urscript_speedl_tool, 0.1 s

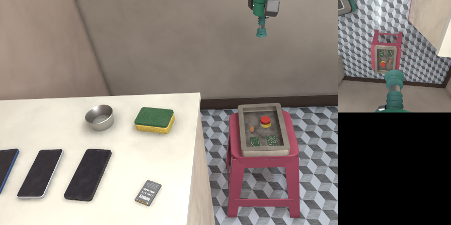R 148 395 667, 0 100 0, -98 0 -21, 40. Camera 1583, -11 66 74, 99 16 0

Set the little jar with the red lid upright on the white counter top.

speedl(in_tool([0.002, 0.002, 0.001, 0.00, 0.00, 0.00]), a=5)
rq_move(0)
